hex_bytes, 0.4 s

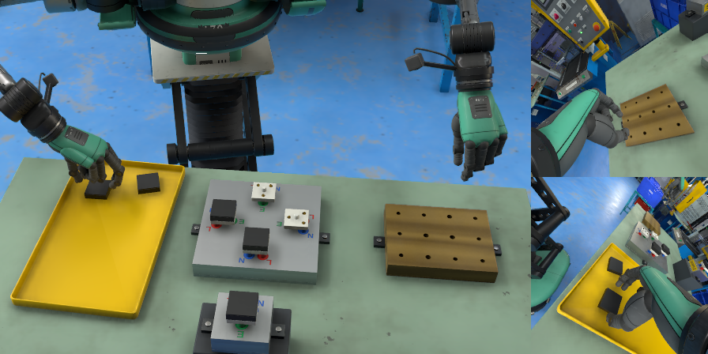R -334 957 1033, -1 100 0, 100 1 -10, 55, tips 15 12 124, 23 82 125, 6 82 125, -10 41 66, -22 39 60. L 345 832 929, 1 100 1, -13 -1 99, 13, tips 15 -27 124, 15 -67 126, 7 -44 74, -10 -40 66, -21 -39 60. Base. Camera 997, 0 68 74, 100 0 0

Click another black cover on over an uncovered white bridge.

80C7FF8CD8018007E36D1800800800800800800800800800800800800800800800800800800800800800DD8800800800800800800800800800800800800800800800800800800
